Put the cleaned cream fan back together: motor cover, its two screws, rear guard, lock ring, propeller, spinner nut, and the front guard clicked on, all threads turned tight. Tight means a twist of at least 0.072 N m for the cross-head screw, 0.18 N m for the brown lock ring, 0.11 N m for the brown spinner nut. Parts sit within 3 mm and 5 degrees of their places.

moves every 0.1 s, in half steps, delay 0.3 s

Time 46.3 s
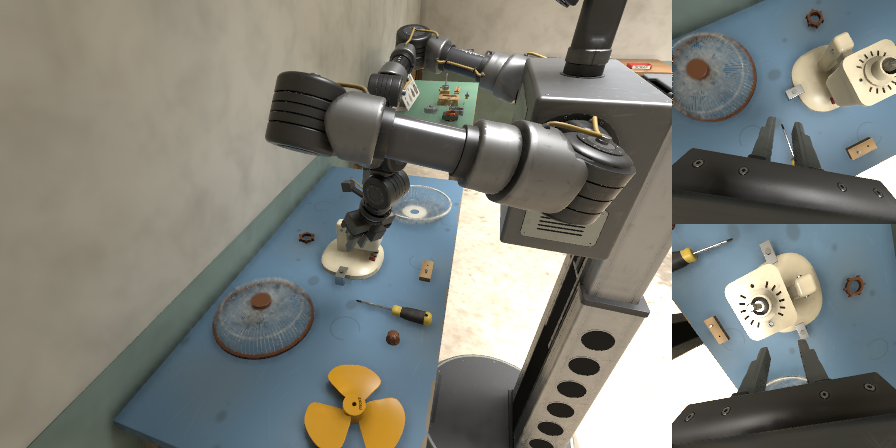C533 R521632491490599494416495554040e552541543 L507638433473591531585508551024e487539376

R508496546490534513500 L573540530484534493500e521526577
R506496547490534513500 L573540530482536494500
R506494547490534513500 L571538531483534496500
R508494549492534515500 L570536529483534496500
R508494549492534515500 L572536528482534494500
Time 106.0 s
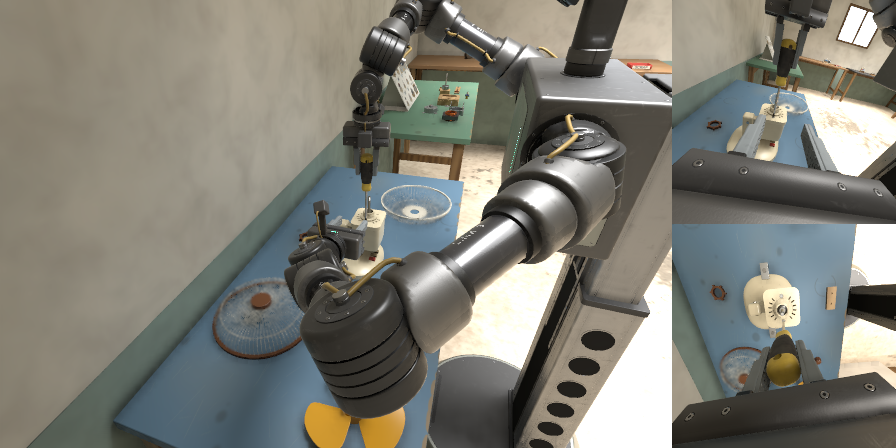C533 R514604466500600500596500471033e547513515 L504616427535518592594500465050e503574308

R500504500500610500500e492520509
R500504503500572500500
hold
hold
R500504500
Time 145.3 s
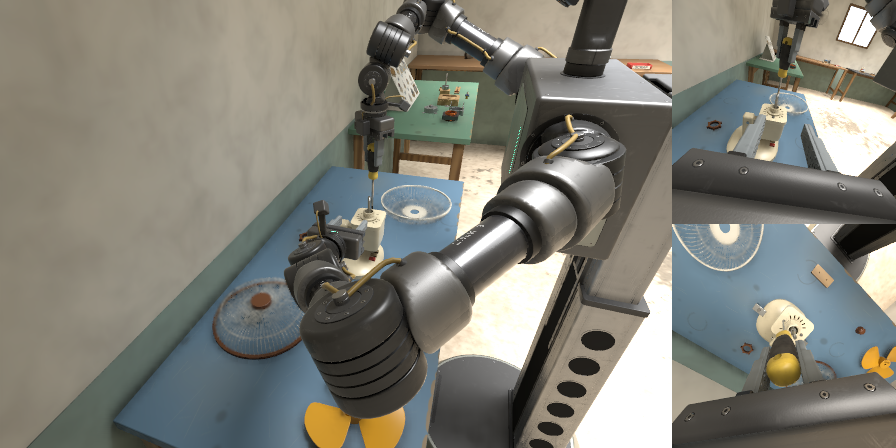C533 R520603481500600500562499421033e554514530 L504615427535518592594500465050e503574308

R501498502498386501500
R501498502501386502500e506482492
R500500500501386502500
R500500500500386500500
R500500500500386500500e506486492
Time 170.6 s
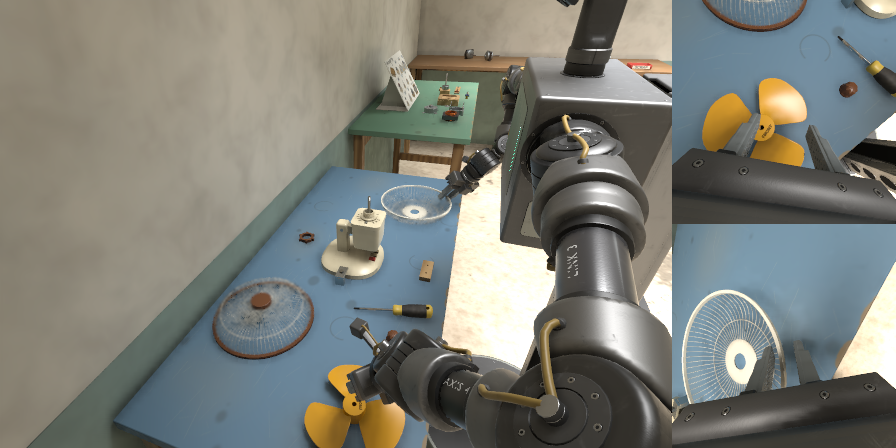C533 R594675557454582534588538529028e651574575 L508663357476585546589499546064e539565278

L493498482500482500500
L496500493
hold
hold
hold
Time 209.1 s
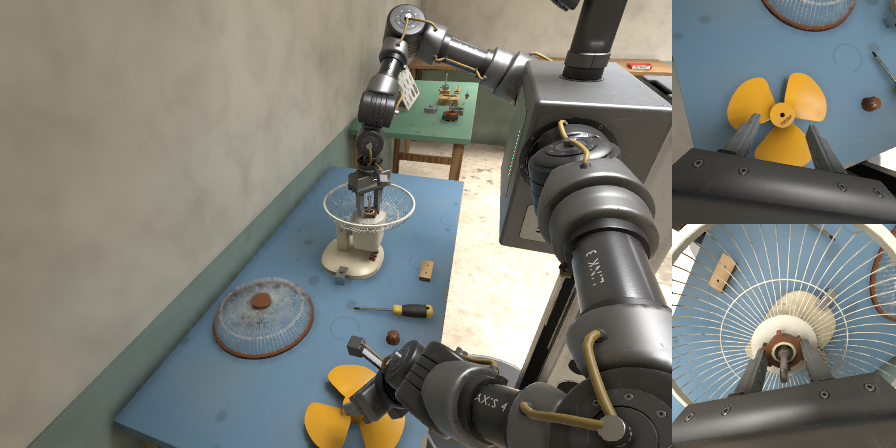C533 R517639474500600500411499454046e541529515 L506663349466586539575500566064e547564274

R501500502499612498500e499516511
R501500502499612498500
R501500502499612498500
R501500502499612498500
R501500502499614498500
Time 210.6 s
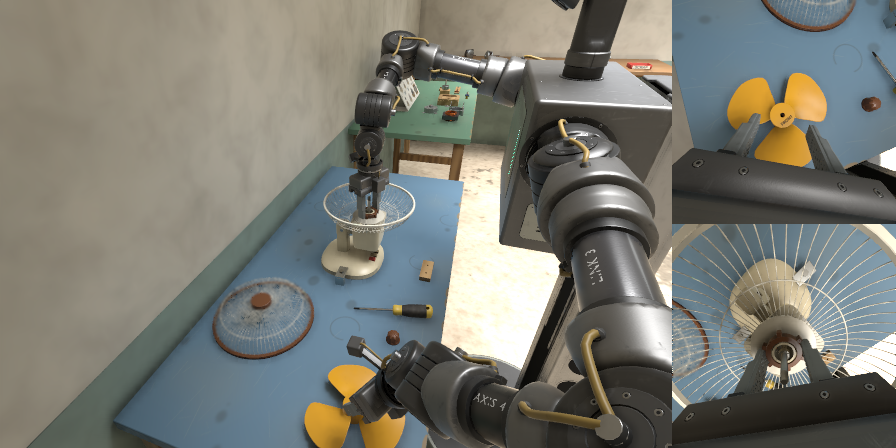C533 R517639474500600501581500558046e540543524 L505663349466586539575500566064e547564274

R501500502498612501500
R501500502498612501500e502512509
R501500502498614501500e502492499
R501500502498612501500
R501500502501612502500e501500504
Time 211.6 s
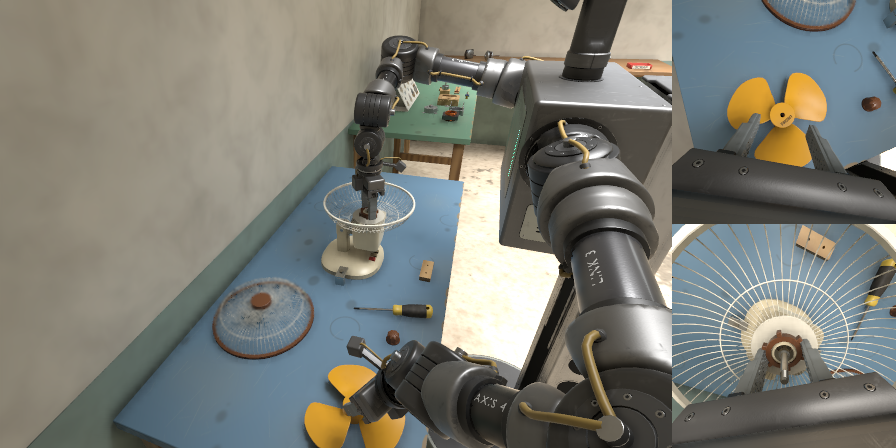C533 R517639474500600500519500402046e540546525 L505663349466586539575500566064e547564274

hold
R501500502501498502520
hold
hold
hold
R500500500500500500500
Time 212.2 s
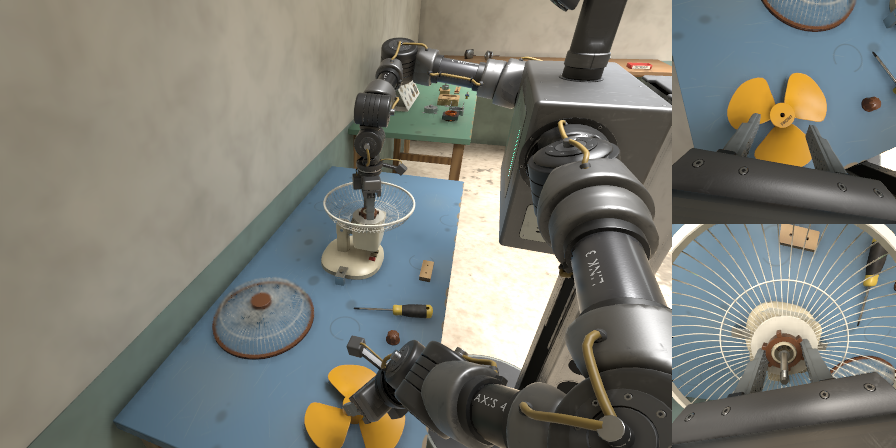C533 R517639474500600500507500400046e540547525 L505663349466586539575500566064e547564274

hold
R500500500500478500500
R500498500500436500500
R500498500500406500500e500482494
R500500500500394500500
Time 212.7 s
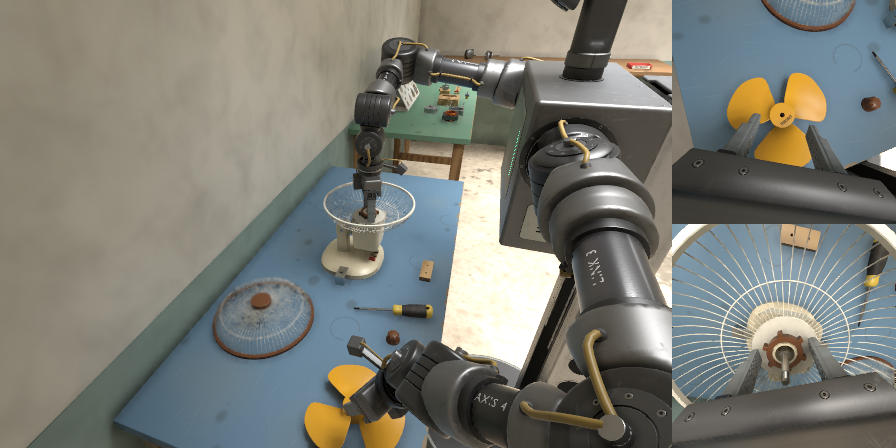C533 R517639474500600500507500400066e540547525 L506663349466586539575500566064e547564274

R500500500500394500500
R500500500500394500500e500482494
R500500500500394500500
R500500500500394500500
R500500500500392500500e501480492
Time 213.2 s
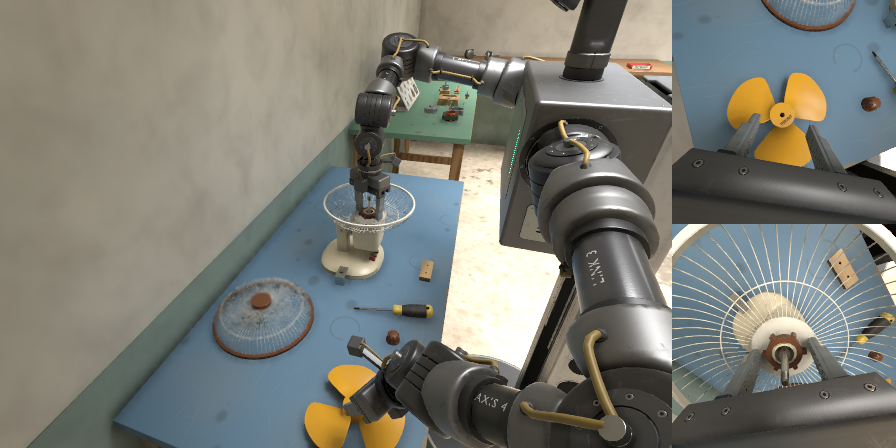C533 R517639474500600500575500433066e540544524 L506663349466586539575500566064e547564274

R500498500498394501500
R502498499498394501500
R503500500500396500500e501480489
R501500502501392502500
R500500500501394502500
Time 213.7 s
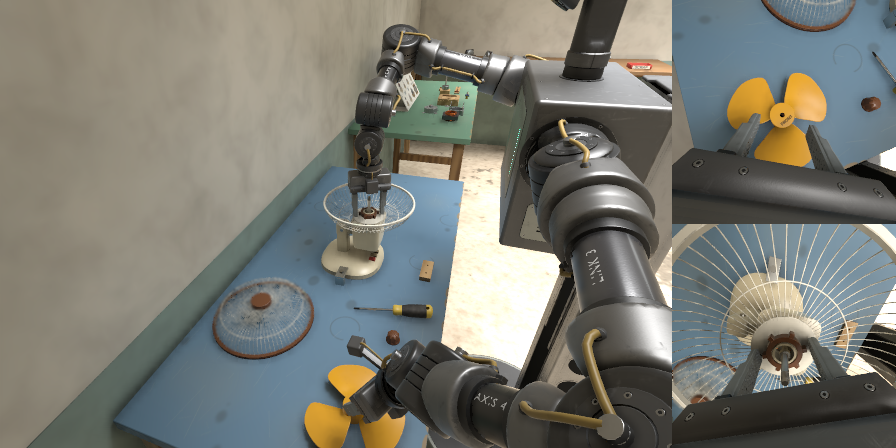C533 R517639474500600500598500522066e540539522 L506663349466586539575500566064e547564274

R500500500500394500500
R500500500500394500500e501480486
R498500501500394500500
R500498500500392500500
R500498500500392500500
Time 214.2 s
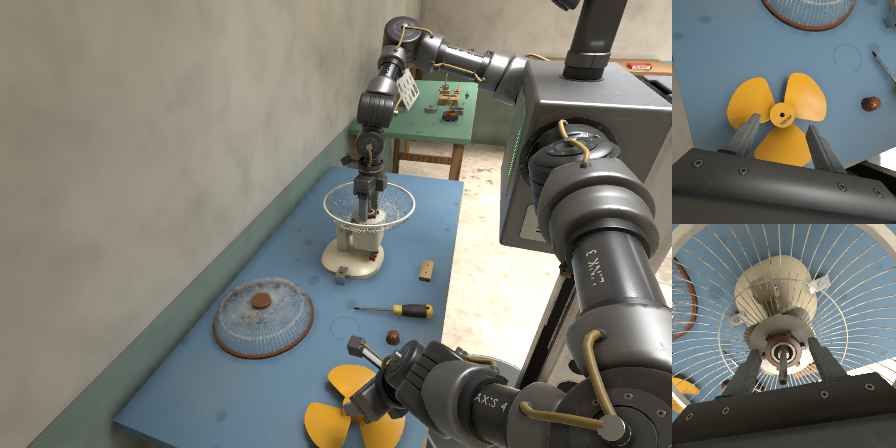C533 R517639474500600500539500592066e540535519 L506663349466586539575500566064e547564274

R500500500500392500500e501478483
R500500500500394500500
R500500500500394500500e500494497
R501500502500418500500
R501500502498458501500
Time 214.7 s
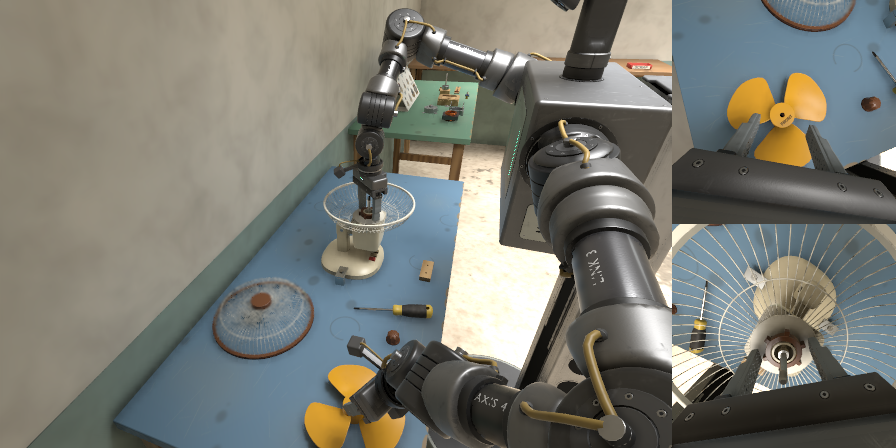C533 R517639474500600500447500585066e540530516 L506662349466586539575500566064e547564274

hold
R500500500500498500500
R500500500500500500469
hold
hold
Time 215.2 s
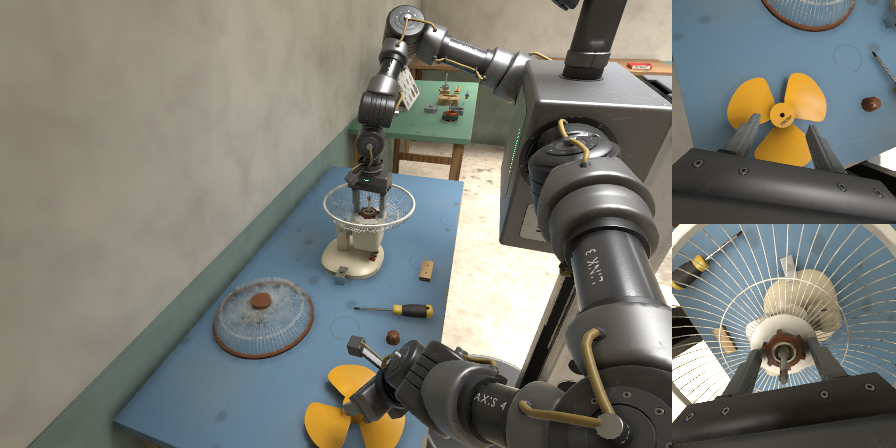C533 R517639474500600499410500543066e540529515 L506663349466586539575500566064e547564274

hold
hold
hold
R501500502502524499500
R501500502502566499500
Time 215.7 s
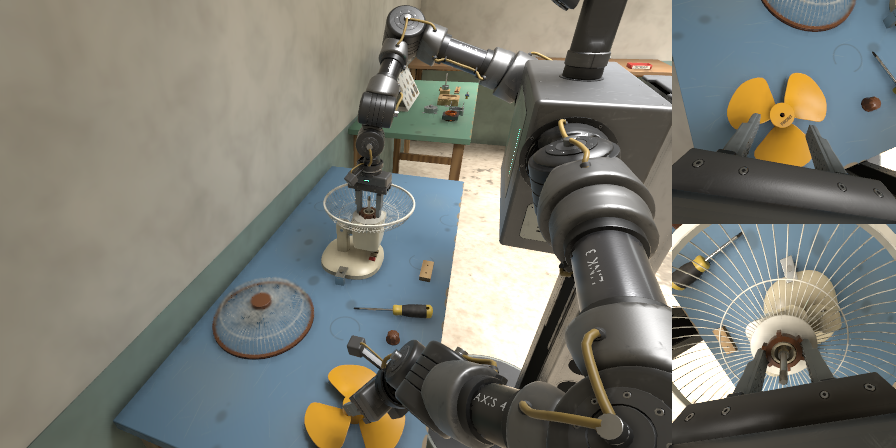C533 R517639474499600499410500543047e540529515 L506663349466586539575500566064e547564274

R501500502500600500500
R501500502500610500500
R501500502499612498500
R501500502499612498500
R501500502499612498500
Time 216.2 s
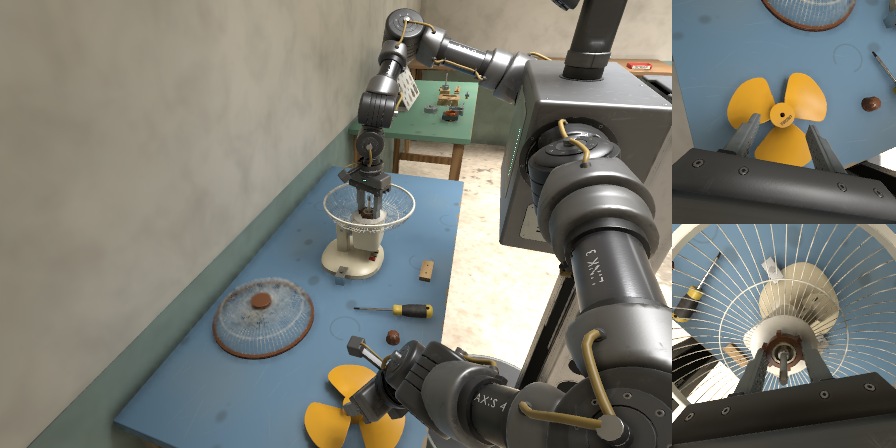C533 R517639474499600500434500575046e540531517 L506663349466586539575500566064e547564274

R501500502499612498500e499516508
R501500502499612498500
R501500502499612498500
R501500502497614500500
R501500502497612500500e502518514
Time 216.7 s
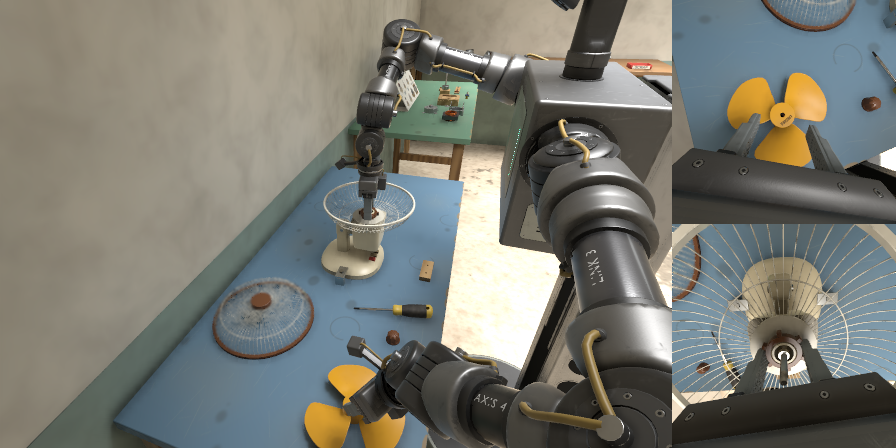C533 R517640474499600500528500596046e540537520 L506663349466586539575500566064e547564274

R501500502497612500500
R501500502497610500500
R501500502498612501500e501518510
R501500502498612501500
R501500502498612501500
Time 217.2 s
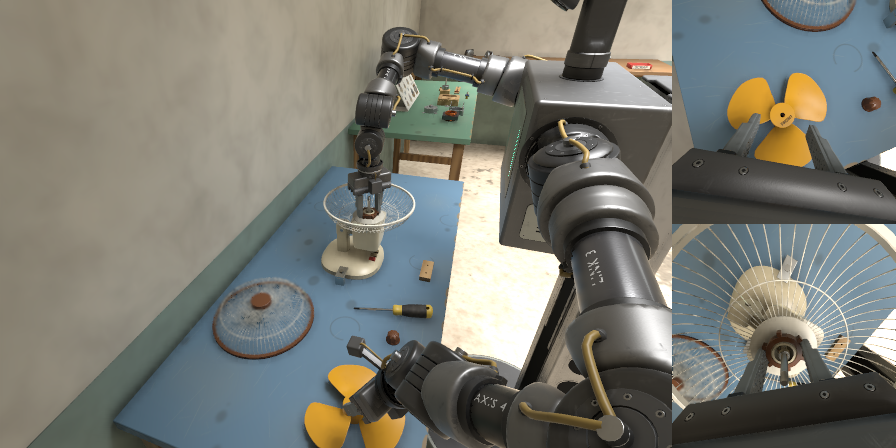C533 R517640474500600501596500528046e540541523 L505663349466586539575500566064e547564274

R501500502498614501500e502512509
R501500502498588501500
R501500502498546501500e503492503
hold
hold
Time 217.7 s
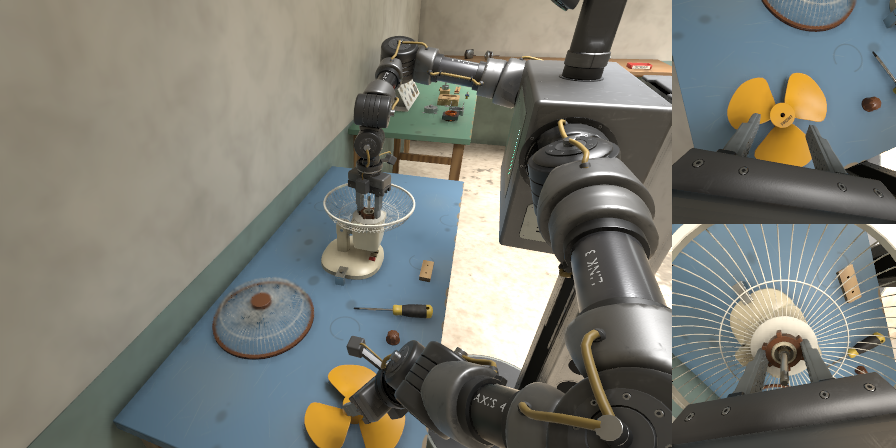C533 R517640474500600500575500434046e540546525 L505663349466586539575500566064e547564274

hold
R501500502500504500520
hold
hold
hold
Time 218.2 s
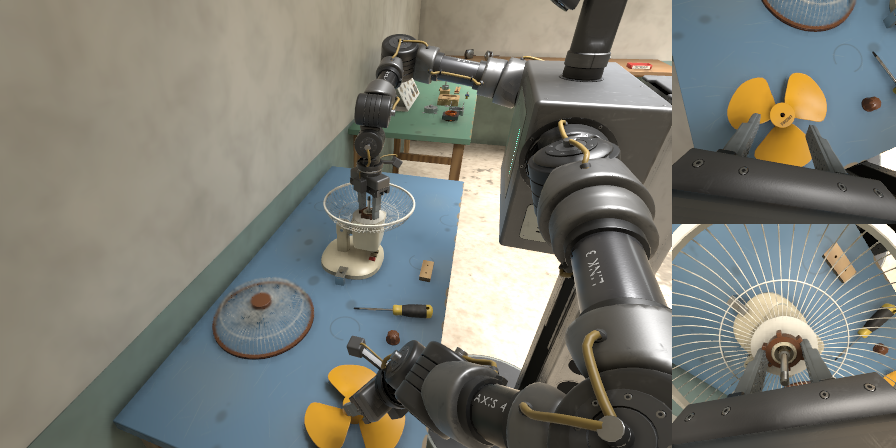C533 R517640474500600500561500421046e540545525 L505663349466586539575500566064e547564274

hold
hold
R500500500500478500500 L498506501
R500500500500438500500 L495516507
R500498500500408500500 L489534512
R500498500500400500500 L482550518500498500500
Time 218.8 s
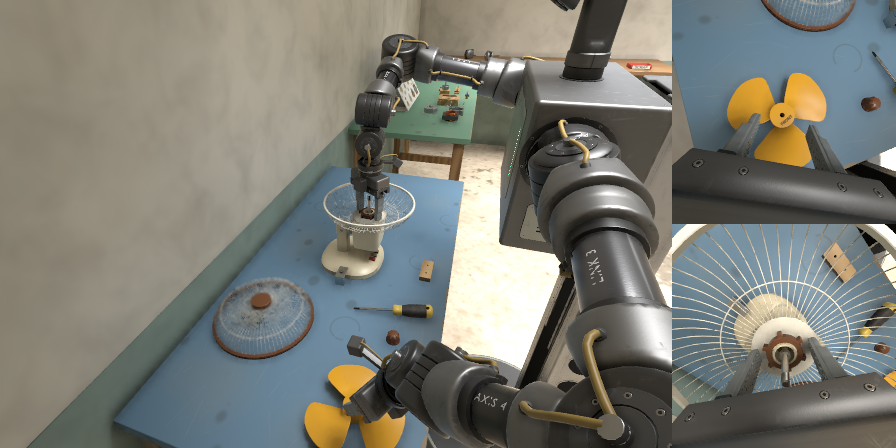C533 R517640474500600500560500420066e540545525 L506663349466586539575500566064e547564274

R500500500500400500500 L480552520
R500500500500398500500e501478492 L483542517
R500500500501396502500 L491528511
R500500500501398502500 L495516507
R502500499500398500500 L498510504
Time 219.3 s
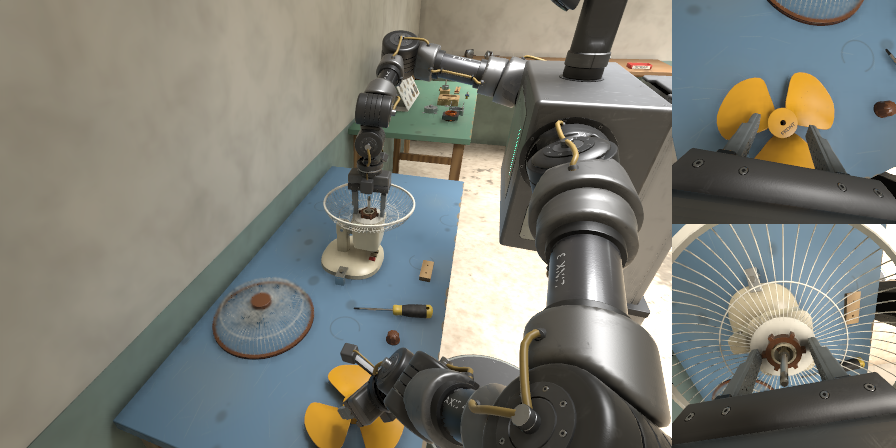C533 R517640474500600500598500481066e540543524 L502672352466586539575500566064e537569279

R500500500500398500500e502480493
R501490502500420500500
R501472502500458500500
R500448500
R500424500
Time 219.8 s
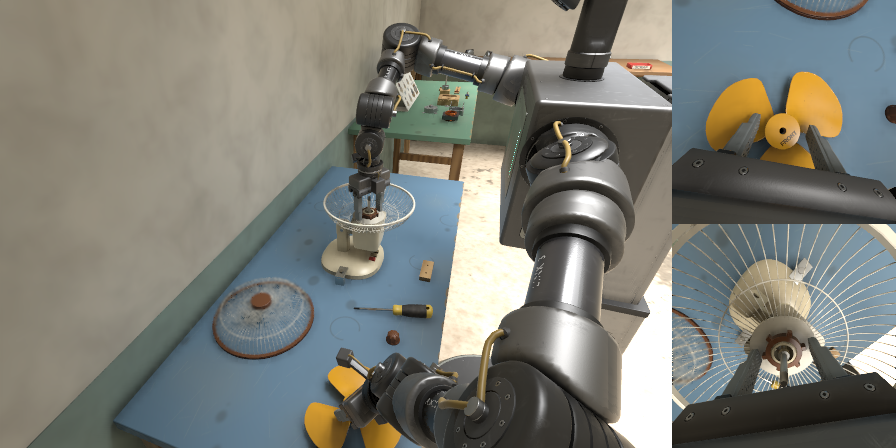C533 R517640474500600500575500567066e540538521 L501676354466586539575500566064e532572282

R503422516500500503500
R508438546504496507500e540444534
R511456577506492513500
R514472599509488516500
R516480610510486518500
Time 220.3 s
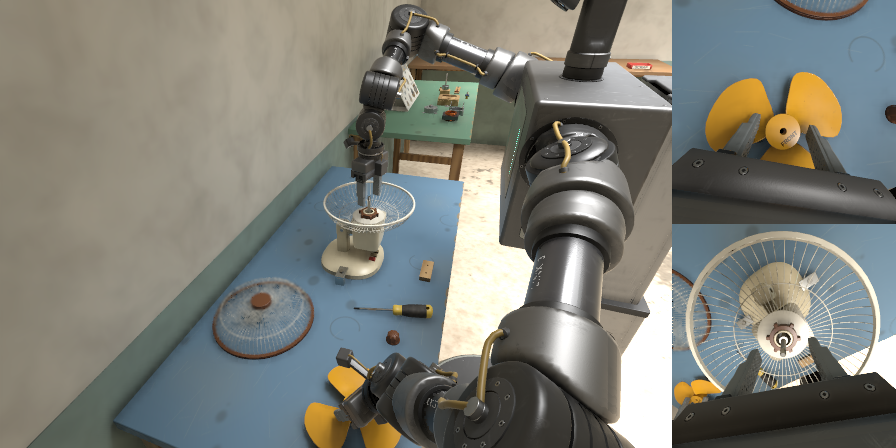C533 R517626475499600500561501579066e544527523 L501676354466586539575500566064e532572282

R515484613510486518500
R514488612510486521500e573494582
R513500610510486521500e573504579
R510512610511486522500
R509524608511484522500
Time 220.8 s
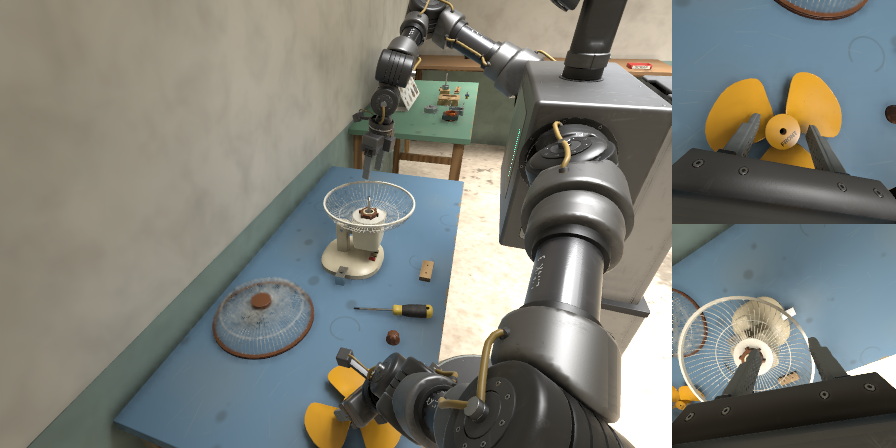C533 R521618500484599506552503585066e560519541 L501676354466586539575500566064e532572282

R512532609511484522500e588570590
R515536606511486519500e597582588
R517540606511486519500e606586578
R518540601510486521500e624594570
R519536589508488519500e619586553
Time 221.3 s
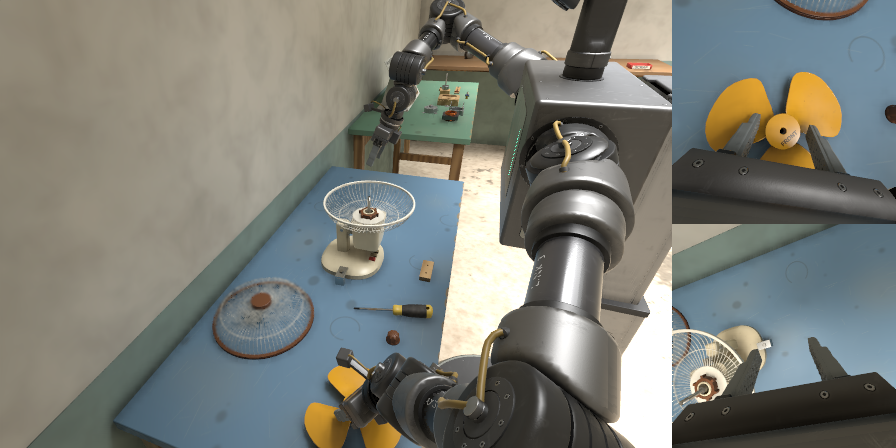C533 R524622528464593512539503592066e581528563 L501676354466586539575500566064e532572282

R514526572507492515500
R508516546505494509500
hold
hold
hold
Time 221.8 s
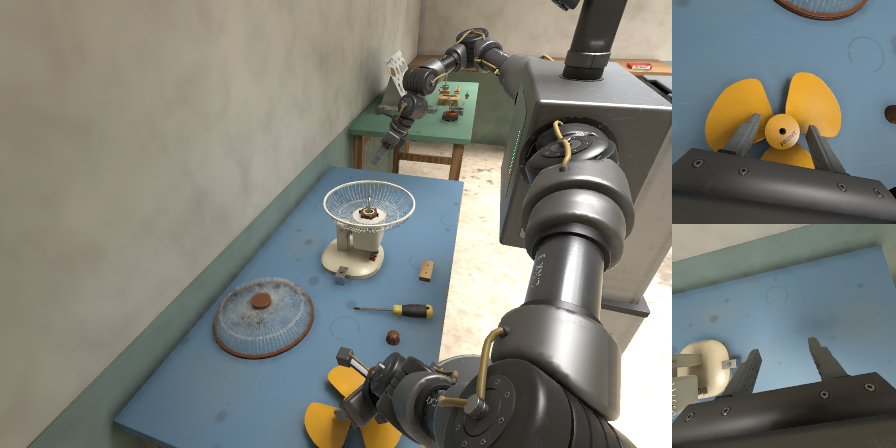C533 R529631552449585514528501596066e609548578 L501676354466586539575500566064e532572282

hold
L501500502500500500470
hold
R500500500 L500500500
hold
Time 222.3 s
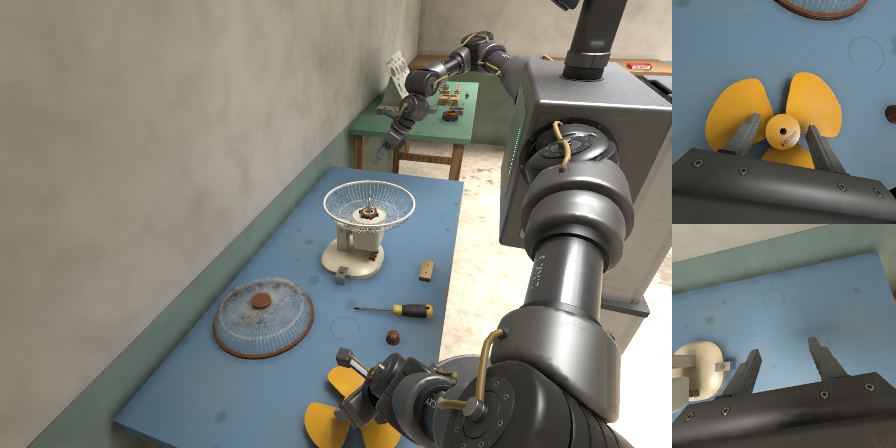C533 R529632554448584514527500596066e612550579 L501676354466586539575500566064e532572282

hold
hold
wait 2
L500480500
L500460503
L496438517
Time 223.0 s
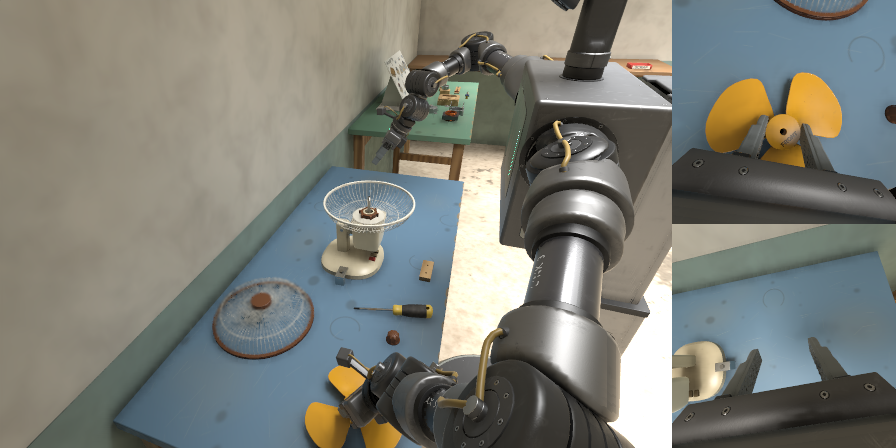C533 R529632555448584514527501596066e612550579 L501676354466586539575500566044e532572282

L493424535500502500500
L486420560500504500500
L480422578500504500500
L478426588499506498500
L478428588499506498500
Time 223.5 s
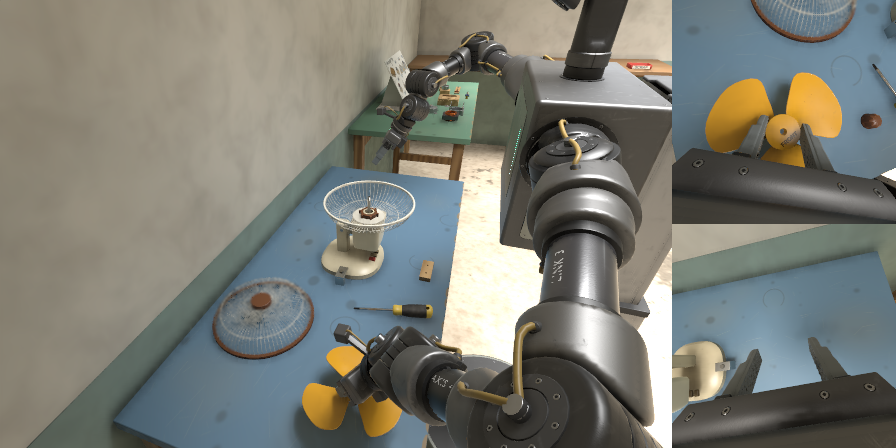C533 R529632554447584514527500596066e612550579 L500663359466585539575500566044e536568280

L478428588500506500500
L481426588500504500500
L481426588500504500500
L478426588498506501500e410444595
L479428589500506500500e426436595
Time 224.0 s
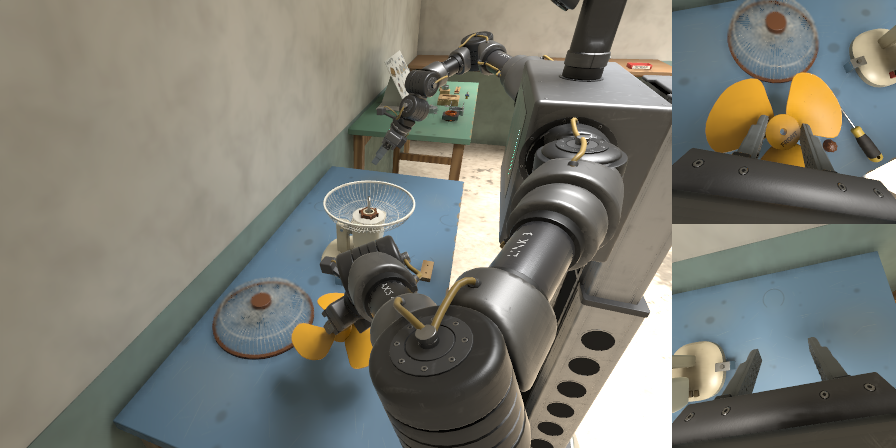C533 R529632555448584514527500596066e612550579 L494644381468586541579500562044e518566291

L481428588500504500500
L490430590500504500500
L500434592500504500500
L511444596
L522452600500502500500e470434618
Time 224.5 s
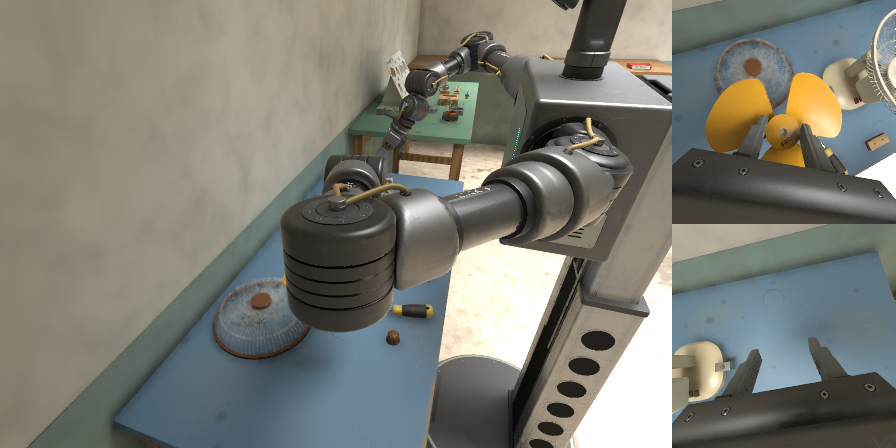C533 R529632555448584514527500596066e612550579 L489625404469586542581500559044e498552315

L532462602
L540470602500502500500
L545482604501504502500
L545492604
L546498603e510480631
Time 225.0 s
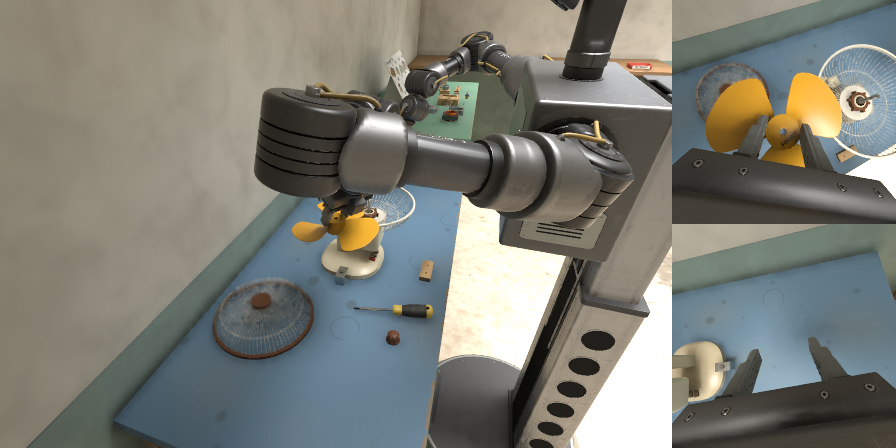C533 R529632555448584514527500596066e612550579 L494612429470586542582501557044e489536345

L549502603502502499500e521482629
L552502606500504500500
L549504603
L545508596
L538514581502502499500
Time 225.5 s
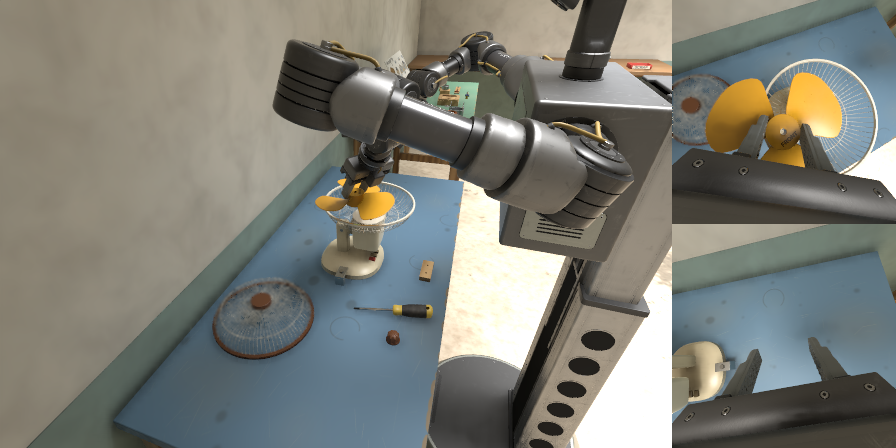C533 R529632555448584514527500596066e612550579 L507611456471586543584501555044e490529380

L523524549
L508530519
L500522500
hold
hold
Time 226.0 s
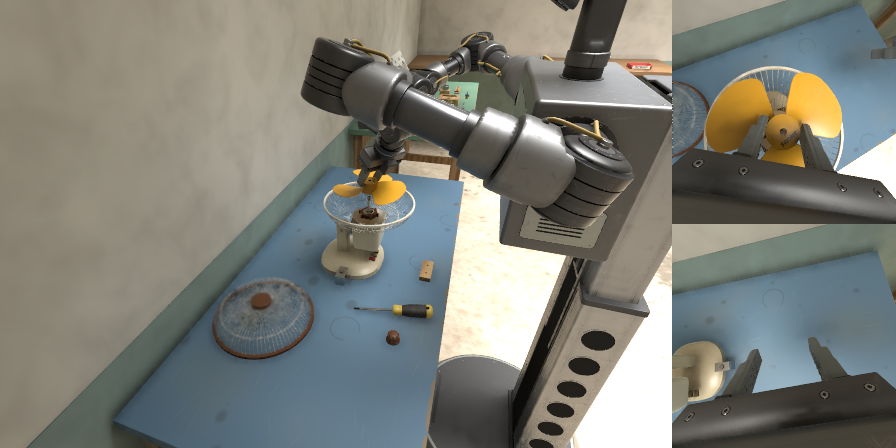C533 R529632555448584514527501596066e612550579 L516615476472586543584500554044e498532404

hold
hold
hold
hold
L499500496
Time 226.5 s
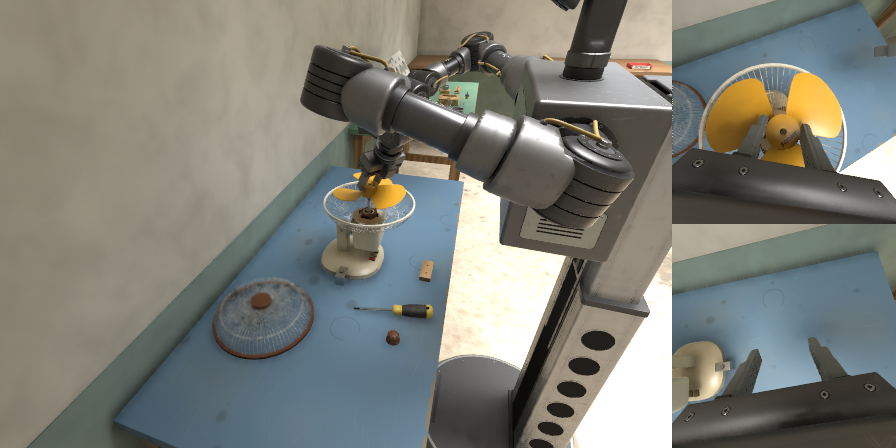C533 R529632555448584514527501596066e612550579 L516617476472586544585500553044e497534405

L499504496
L499510496
L500516497
hold
hold
L500500500
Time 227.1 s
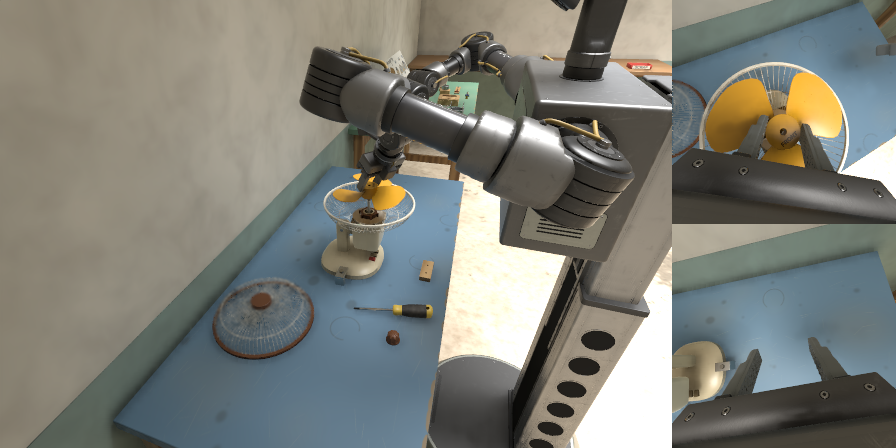C533 R529632555448584514527501596066e612550579 L516618475472586544585500553044e497535404

hold
hold
L500506500
L500514500
L500528500
L500536497
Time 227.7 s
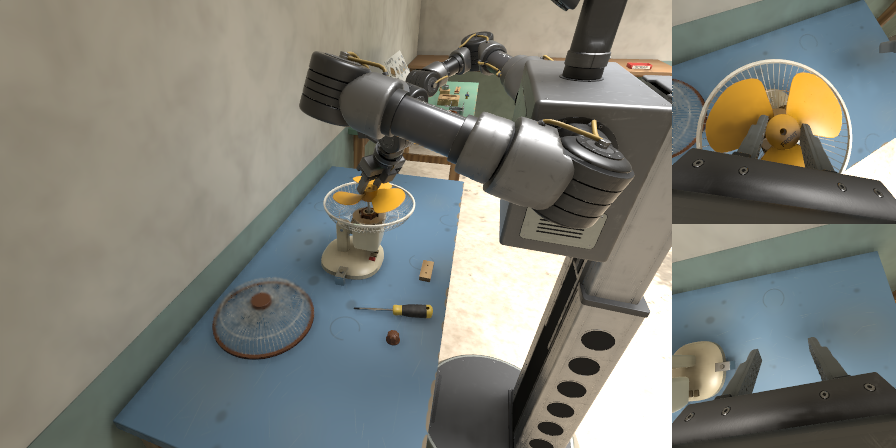C533 R529632555448584514527501596066e612550579 L516620475472586544585500553044e497536405

L500538497
L499532498
L499522498
L499512498
hold
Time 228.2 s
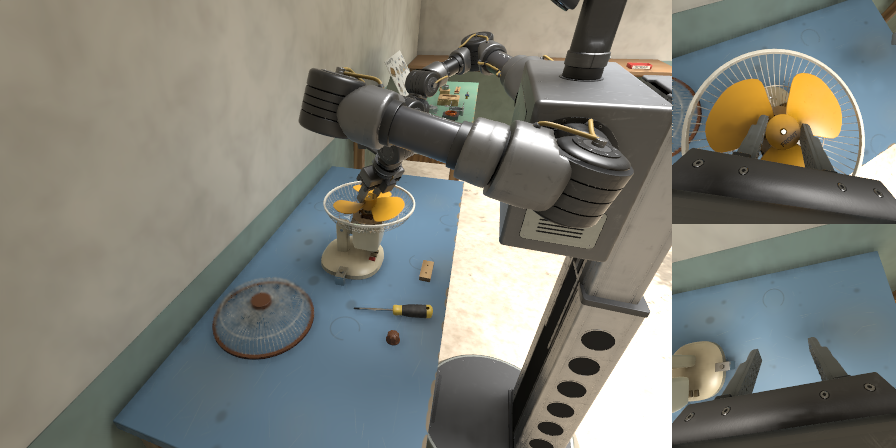C533 R529632555448584514527501596066e612550579 L516627475472585544585500553044e495542406

hold
L499502498498500501516
hold
L500502500
hold
L503490497
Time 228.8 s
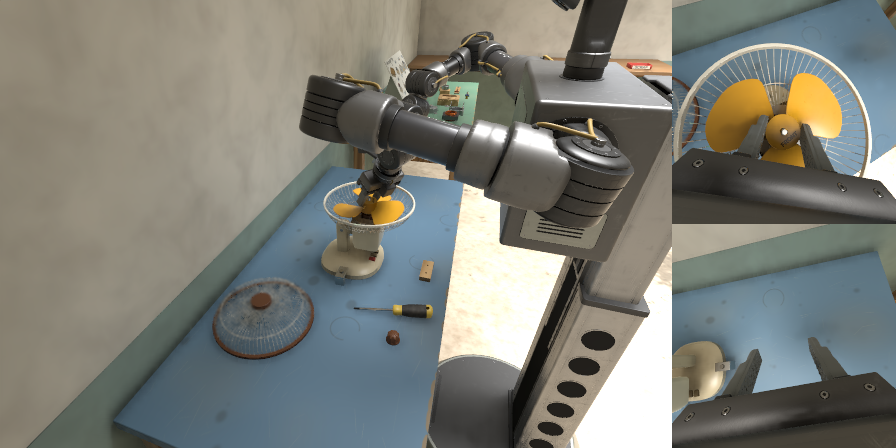C533 R529632555448584514527501596066e612550579 L516629475472585544585500553047e495545406

L506476492e503470495
L507458484500500500490
L508442472500504500500
L500444450500512500500
L485466424499522498500
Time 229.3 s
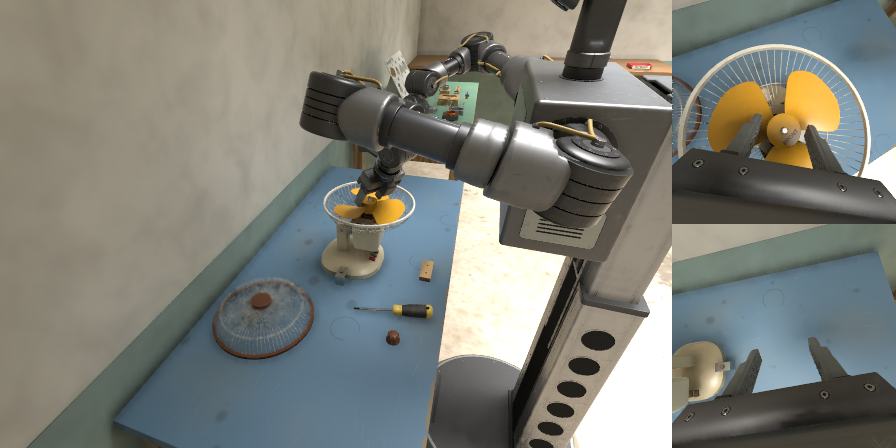C533 R529632555448584514527501596066e612550579 L516628475472585544585501553060e496542406

L473486404499530498500
L468494398502534499500
L471504401502534499500
L473514402500532500500e484544337
L477528406499530498500
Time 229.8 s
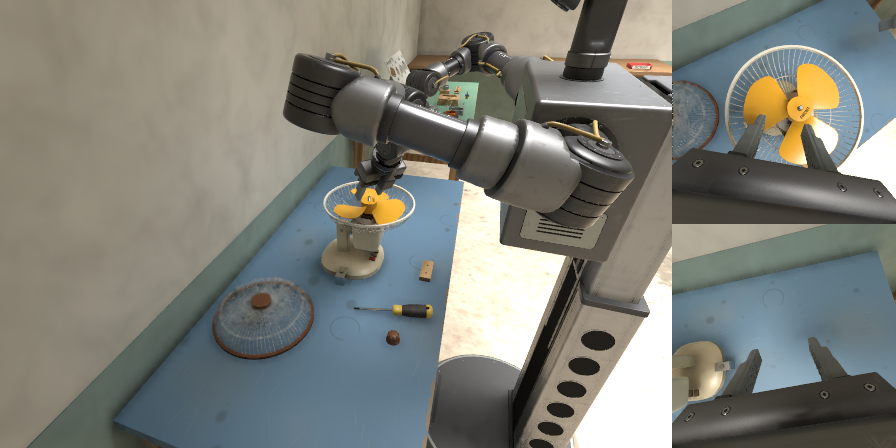C533 R529632555447584514527501596066e612551579 L514617460478586547591501541050e490536386

L479542408499528498500
L485554412500524500500
L496560416500520500500
L512566421500514500500
L527568430498508501500
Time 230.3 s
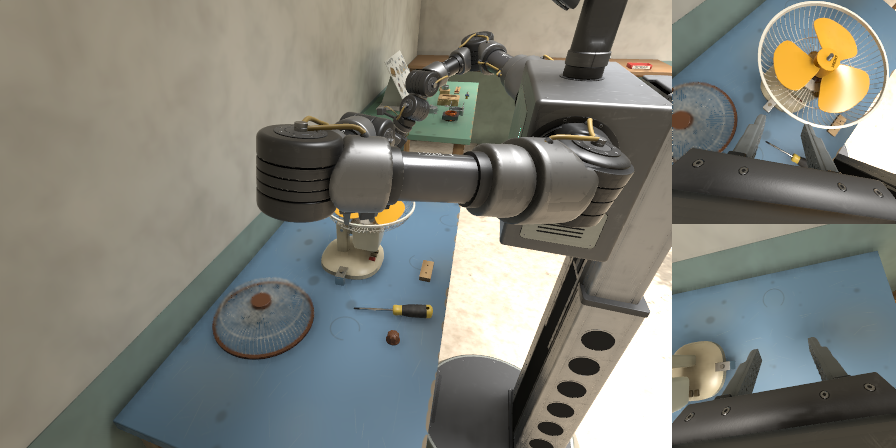C533 R529632555448584514527501596066e612550579 L507622435493586551599500514050e486549346

L538572433498504501500e531556434
L543576437e536558440
L546576437e542560435
L547576436e552564429
L547576436e561560429
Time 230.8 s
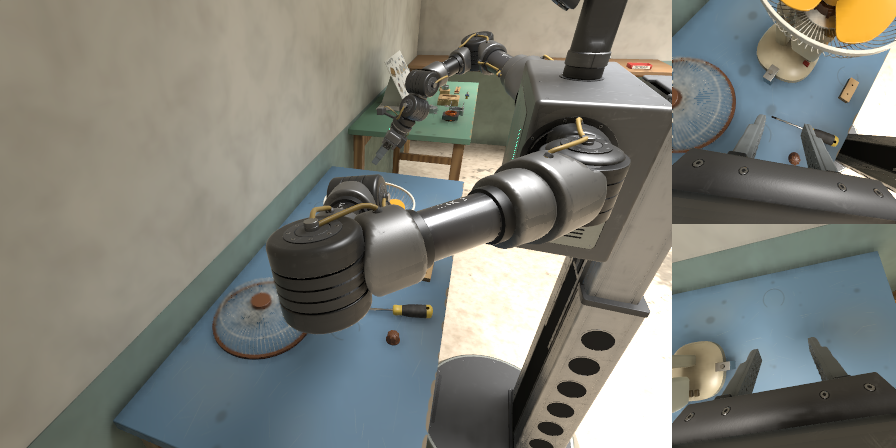C533 R529632555448584514527501596066e612550579 L511639415498586551600500503050e494565322

L546576437e565550431
L541568444e560536438
L529552457
L519532473
hold
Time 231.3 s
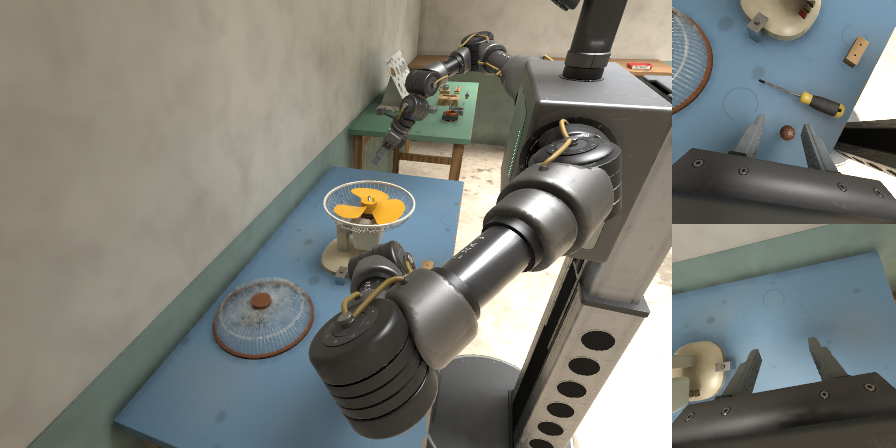C533 R529632554448584514527501596066e612550579 L523659399498586551600500503050e507580305

L502502499
hold
hold
hold
L501510507
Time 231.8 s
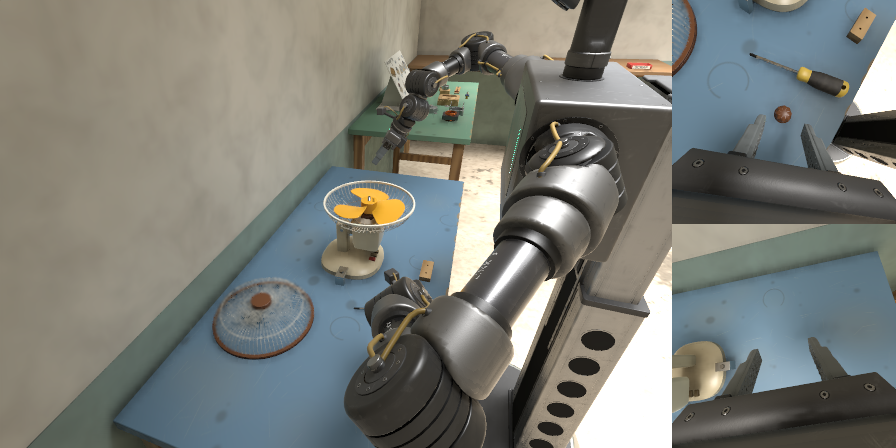C533 R529632555448584514527501596066e612550579 L527667392498586551600500503050e514584298

L499524514
L498542525
L498554531
L499548527
L500536518
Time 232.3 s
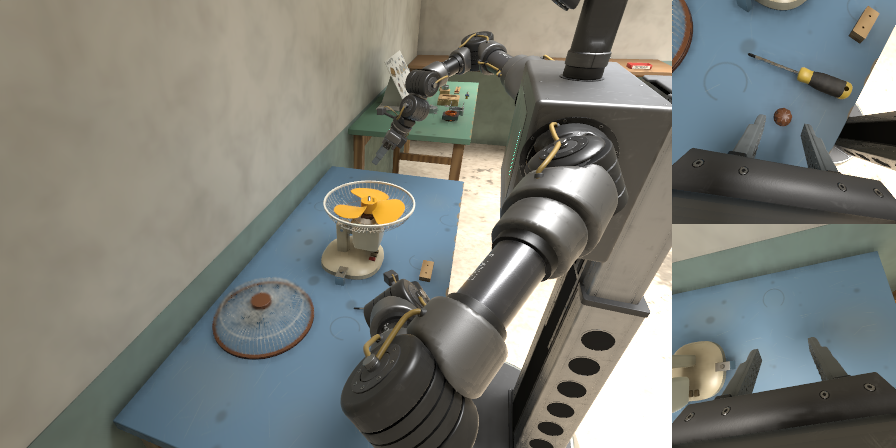C533 R529632555448584514527501596066e612550579 L527670394498586551600500503050e513586300

L499524511
L501514507
hold
L500502500
hold
